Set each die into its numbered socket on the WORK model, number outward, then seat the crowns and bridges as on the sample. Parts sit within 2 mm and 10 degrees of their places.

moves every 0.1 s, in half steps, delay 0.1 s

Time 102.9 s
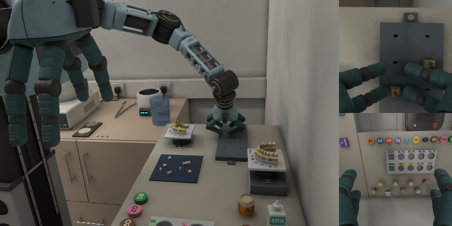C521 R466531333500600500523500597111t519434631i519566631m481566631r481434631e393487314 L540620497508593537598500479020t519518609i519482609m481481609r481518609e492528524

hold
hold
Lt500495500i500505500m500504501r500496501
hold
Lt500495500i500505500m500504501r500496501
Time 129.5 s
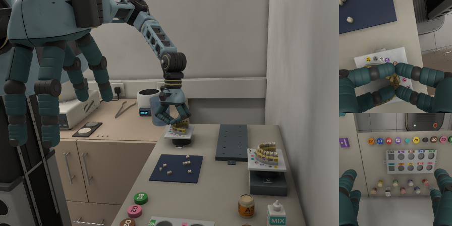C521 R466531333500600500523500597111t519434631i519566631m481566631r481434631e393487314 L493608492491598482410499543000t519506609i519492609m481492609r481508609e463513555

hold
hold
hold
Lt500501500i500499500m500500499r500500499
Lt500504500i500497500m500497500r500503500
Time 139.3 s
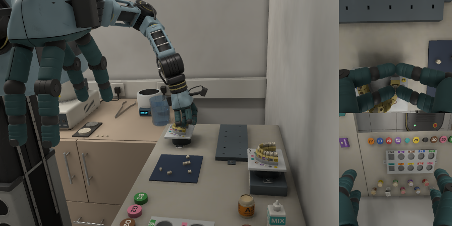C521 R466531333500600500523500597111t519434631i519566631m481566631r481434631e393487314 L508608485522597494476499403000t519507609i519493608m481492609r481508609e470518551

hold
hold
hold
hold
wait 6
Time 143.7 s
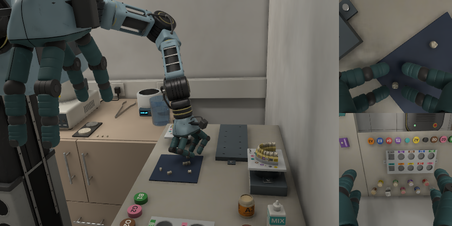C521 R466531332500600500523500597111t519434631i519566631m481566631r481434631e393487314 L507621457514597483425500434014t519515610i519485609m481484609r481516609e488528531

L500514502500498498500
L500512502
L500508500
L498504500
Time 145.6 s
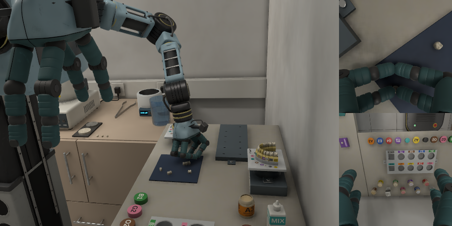C521 R466531332500600500523500597111t519434631i519566631m481566631r481434631e393487314 L508623457515597483425500433000t519505609i519492609m481492609r481509609e488529530

hold
hold
L500496500
hold
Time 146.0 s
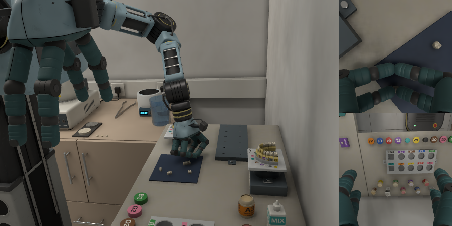C521 R466531332500600500523500597111t519434631i519566631m481566631r481434631e393487314 L508623457515597483425500433000t519505609i519492609m481492609r481509609e488529531

hold
hold
L498492502
L498482504
L499460512500496500500
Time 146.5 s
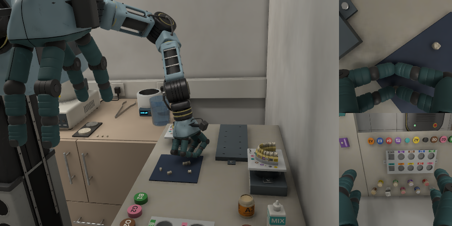C521 R466531332500600500523500597111t519434631i519566631m481566631r481434631e393487314 L508622457515597483425500433000t519505609i519492609m481492609r481509609e488529531

L499438524500490500500i500501499
L500420544500478500500t500500499
L500412566500466500500
L501420582500458500500
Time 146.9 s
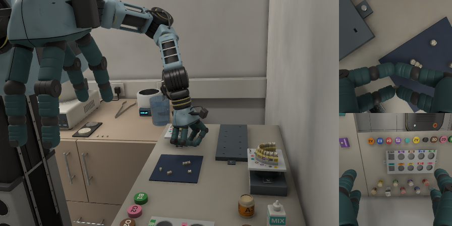C521 R466531332500600500523500597111t519434631i519566631m481566631r481434631e393487314 L508611463517597485432500427000t519506609i519492609m481492609r481509609e484523538

L501438594500452500500t500498499i500502499
L501462598500450502500
L502480600500448500500
L502492602502448500500
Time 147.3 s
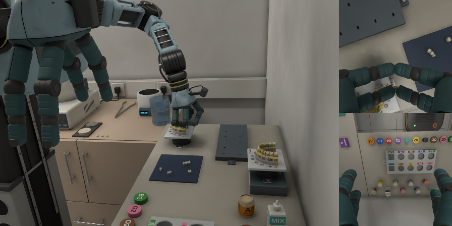C521 R466531333500600500523500597111t519434631i519566631m481566631r481434631e393487314 L509603476520597488450500413000t519505609i519492609m481492609r481509609e476519547

L500498600502448500500
L499500598502448500500
L499500592500448500500
L498502576500450500500t500500499i500501499
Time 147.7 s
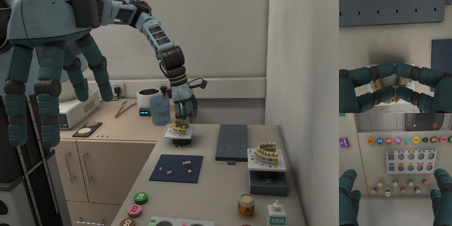C521 R466531333500600500523500597111t519434631i519566631m481566631r481434631e393487314 L509603491522597495477500403000t519505609i519492609m481492609r481509609e466515554

L497504556502454500500
L498512534502466500500
L499518518502478500500t500499500
L498520508i500502499
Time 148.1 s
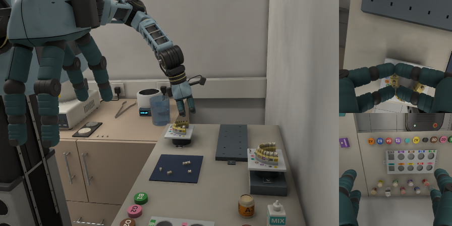C521 R466531333500600500523500597111t519434631i519566631m481566631r481434631e393487314 L509604500523597500501500400000t519506608i519492608m481492609r481509609e461513556

L498516504
L498510500
L498504500
hold
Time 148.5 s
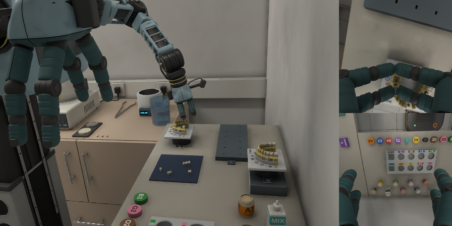C521 R466531333500600500523500597111t519434631i519566631m481566631r481434631e393487314 L509606501523597501503501400000t519506609i519492608m481492609r481509609e461514556

hold
L498500500
L498502500
L498504500
L498506500
L498508500
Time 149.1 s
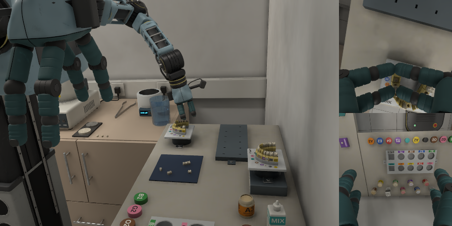C521 R466531333500600500523500597111t519434631i519566631m481566631r481434631e393487314 L509607500523597501503501400000t519506609i519492608m481492609r481509609e462514556

L498508502
L498506502
L498504500
L498502500
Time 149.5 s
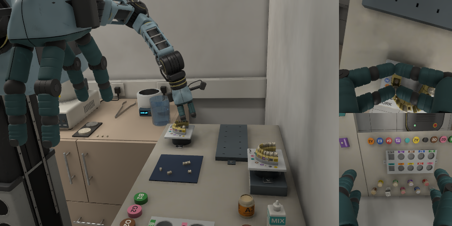C521 R466531333500600500523500597111t519434631i519566631m481566631r481434631e393487314 L509608501523597501503501400000t519506609i519492608m481492609r481509609e462515556

hold
hold
hold
hold
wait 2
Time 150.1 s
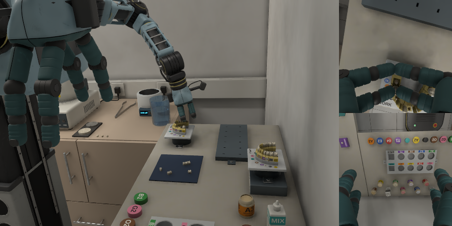C521 R466531333500600500523500597111t519434631i519566631m481566631r481434631e393487314 L509608501523597501503501400000t519506609i519492608m481492609r481509609e462515555

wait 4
Lt500500499i500500499m500500499r500499499
Lt500505500i500496500m500497500r500503500
Lt500509500i500493500m500493500r500506500
Lt500509501i500493501r500507501
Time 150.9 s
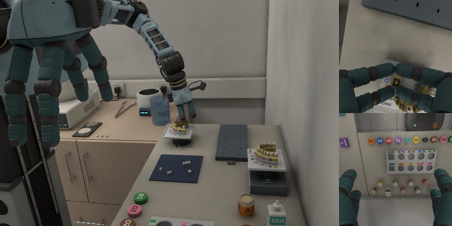C521 R466531333500600500523500597111t519434631i519566631m481566631r481434631e393487314 L509608501523597501503501400002t519508609i519491608m481490609r481510609e462515555

Lm500495500r500505500
Lt500502500
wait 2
L498496500
L498490500
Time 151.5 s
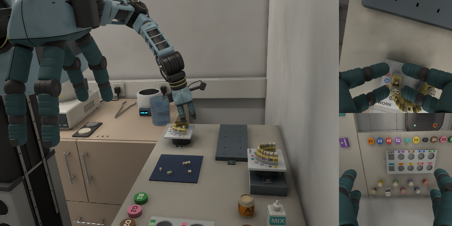C521 R466531333500600500523500597111t519434631i519566631m481566631r481434631e393487314 L509608501523597501503501400014t519515609i519485609m481484609r481516609e462515556

L500482494
L499472486
L498474460500496502500
L498480430500490506500e558512469
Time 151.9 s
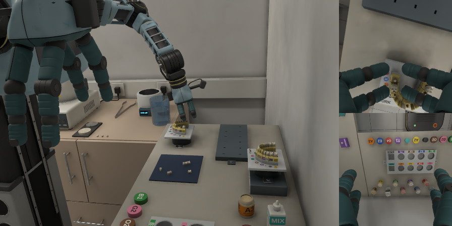C521 R466531333500600500523500597111t519434631i519566631m481566631r481434631e393487314 L509606500523597501503501400014t519515609i519485609m481484609r481516609e462514556

L496490400499482510500
L497496382499476514500
L497508370497472514500
L495520366497470516500
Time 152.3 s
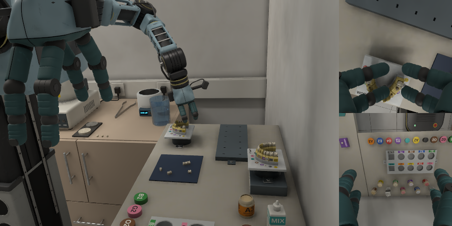C521 R466531333500600500523500597111t519434631i519566631m481566631r481434631e393487314 L509604484517598503512501401014t519515609i519485609m481484609r481516609e477519546

L492540364495470514500
L493560368495474512500e578558382
L494572386495480510500
L495578412496488506500
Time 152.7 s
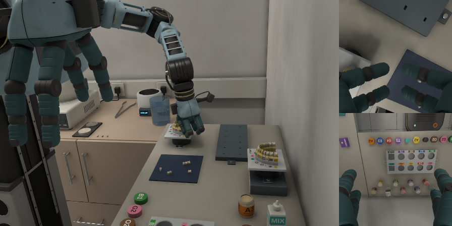C521 R466531333500600500523500597111t519434631i519566631m481566631r481434631e393487314 L508609466510599503526501404014t519515609i519485609m481484609r481516609e488525533

L497564444
L496548472
L497528490
hold
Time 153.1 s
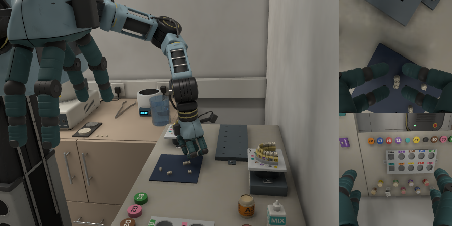C521 R466531332500600500523500597111t519434631i519566631m481566631r481434631e393487314 L508621454506600503531501405014t519515609i519485609m481484609r481516609e492533520

hold
hold
hold
L498504502500498500500
L498510502
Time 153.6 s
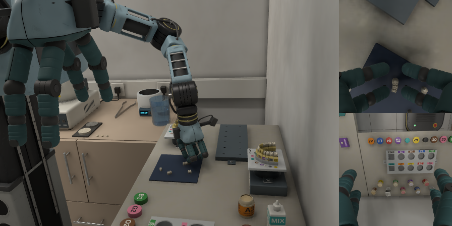C521 R466531332500600500523500597111t519434631i519566631m481566631r481434631e393487314 L508622454507600502531500405014t519515609i519485609m481484609r481516609e492534520

L498516502
L498518502
L498516502
L498512502
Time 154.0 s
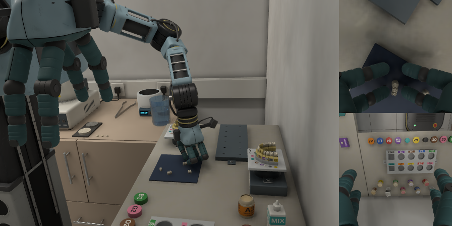C521 R466531332500600500523500597111t519434631i519566631m481566631r481434631e393487314 L508624454506600502532500405014t519515609i519485609m481484609r481516609e492534520

hold
hold
hold
hold
Lr500500501
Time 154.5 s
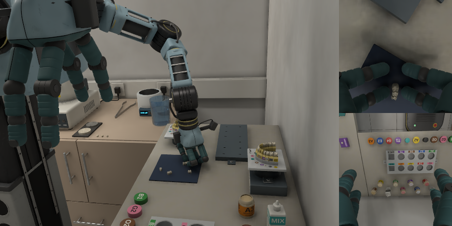C521 R466531332500600500523500597111t519434631i519566631m481566631r481434631e393487314 L508625454506600502532500405014t519515609i519485609m481485609r481516609e492535519

Lt500495500i500505500m500504501r500496501
hold
Lt500495500i500505500m500505500r500495500
Lt500495500i500505500m500505500r500495500
Lt500495500i500505500m500505500r500495500
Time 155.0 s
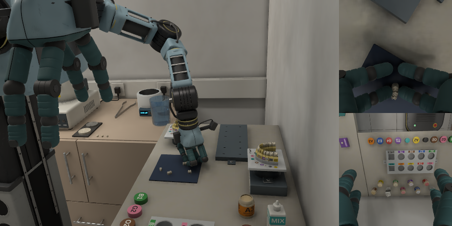C521 R466531332500600500523500597111t519434631i519566631m481566631r481434631e393487314 L508625454506600502532500405004t519510609i519489609m481489609r481511609e492535519

Lt500495500i500505500m500499500r500501500
Lt500500499i500501499m500501499r500499499
L498500500t500501499r500499499
L498494500
L498488500
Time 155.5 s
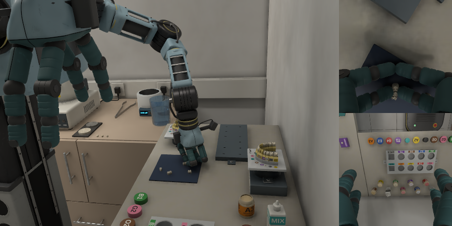C521 R466531332500600500523500597111t519434631i519566631m481566631r481434631e393487314 L508625454506600502532500405000t519507609i519493609m481490609r481510609e492535519

L498472504
L499452510500502500500
L497430522500510500500
L496414538500522500500
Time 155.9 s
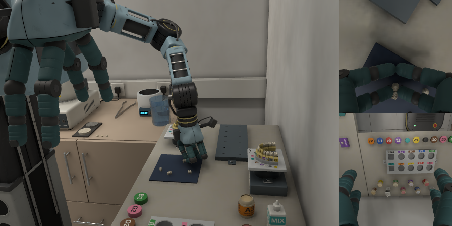C521 R466531332500600500523500597111t519434631i519566631m481566631r481434631e393487314 L508621454507600502532500405000t519507608i519492609m481490609r481510609e492532522

L495410554500532500500
L492420569500542500500
L490440577500546500500
L488464581500548502500
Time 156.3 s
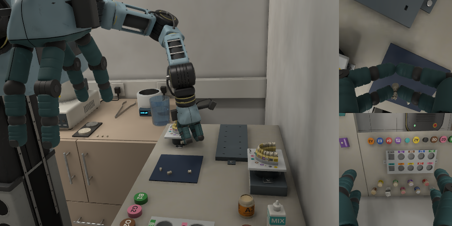C521 R466531332500600500523500597111t519434631i519566631m481566631r481434631e393487314 L507609461507600501518500402000t519507608i519492609m481490609r481510609e489526530

L489482583500550502500
L489492583502550502500
L488496581502550500500
L486500577502550500500
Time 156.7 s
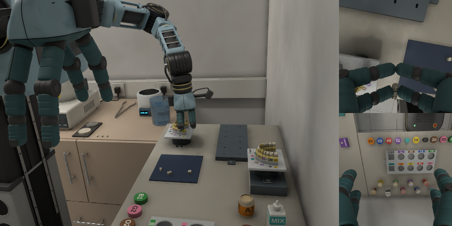C521 R466531333500600500523500597111t519434631i519566631m481566631r481434631e393487314 L506604475507600499488500401000t519507608i519492609m481490609r481510609e479519544

L488502567500548500500
L489504549500546500500
L492510531500536500500
L495518516500526500500
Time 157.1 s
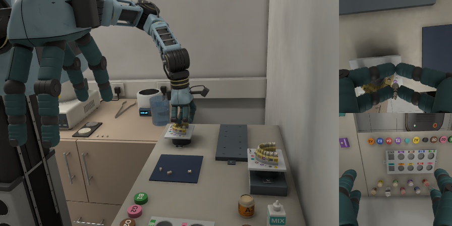C521 R466531333500600500523500597111t519434631i519566631m481566631r481434631e393487314 L504604484507600497466500406000t519507608i519492609m481490609r481510609e473517549

L496522506
L498518502
L498512502
hold
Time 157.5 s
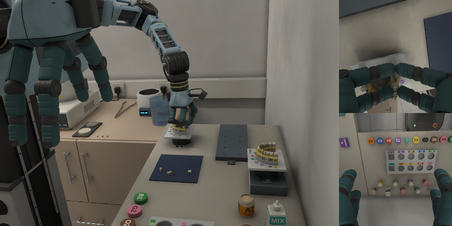C521 R466531333500600500523500597111t519434631i519566631m481566631r481434631e393487314 L504607486506600497455500411000t519507608i519492609m481490609r481510609e472517550

hold
hold
hold
L500502500
L500502500500498500500
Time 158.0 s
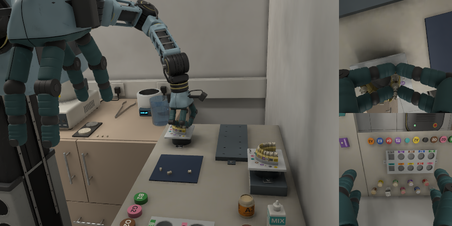C521 R466531333500600500523500597111t519434631i519566631m481566631r481434631e393487314 L504608486506600497455500411000t519507608i519492609m481490609r481510609e472518550

L500504500
L498506500
L498508500
L498508500
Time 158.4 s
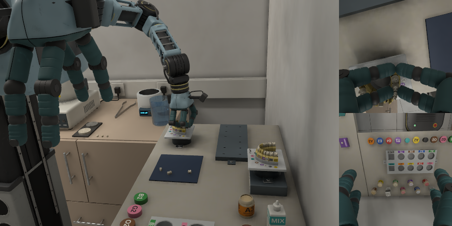C521 R466531333500600500523500597111t519434631i519566631m481566631r481434631e393487314 L504609486506600497456500410000t519507608i519492609m481490609r481510609e473518549

L498506500
L498504502
hold
L498502502
